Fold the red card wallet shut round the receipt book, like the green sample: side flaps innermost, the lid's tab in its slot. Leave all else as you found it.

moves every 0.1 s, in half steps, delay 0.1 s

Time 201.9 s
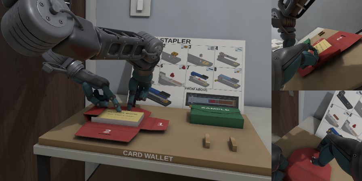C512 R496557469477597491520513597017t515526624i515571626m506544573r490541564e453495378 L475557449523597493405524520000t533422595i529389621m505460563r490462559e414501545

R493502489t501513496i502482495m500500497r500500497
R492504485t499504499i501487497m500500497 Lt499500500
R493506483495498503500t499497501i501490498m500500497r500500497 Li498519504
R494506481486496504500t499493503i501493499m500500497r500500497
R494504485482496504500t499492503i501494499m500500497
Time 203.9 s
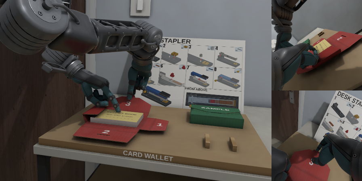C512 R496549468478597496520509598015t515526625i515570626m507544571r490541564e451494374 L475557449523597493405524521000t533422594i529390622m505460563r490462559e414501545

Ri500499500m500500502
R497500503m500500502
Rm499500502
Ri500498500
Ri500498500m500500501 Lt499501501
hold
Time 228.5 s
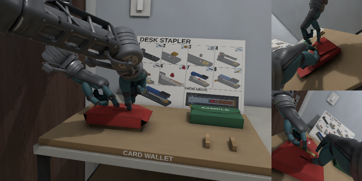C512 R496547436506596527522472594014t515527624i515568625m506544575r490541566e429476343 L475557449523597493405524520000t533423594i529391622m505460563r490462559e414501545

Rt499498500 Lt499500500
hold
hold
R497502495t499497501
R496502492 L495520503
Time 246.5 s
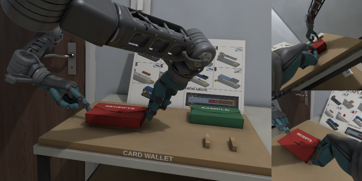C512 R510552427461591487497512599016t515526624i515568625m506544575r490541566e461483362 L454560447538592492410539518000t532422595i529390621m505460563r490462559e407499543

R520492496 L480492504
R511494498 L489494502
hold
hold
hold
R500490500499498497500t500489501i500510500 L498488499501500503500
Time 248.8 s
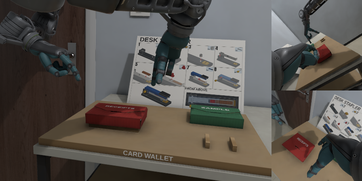C512 R512529426476594476497523597071t515488623i515606624m506544575r490541566e462476354 L446536448530595494407530519000t532422595i529390621m505460563r490462559e399495548

done
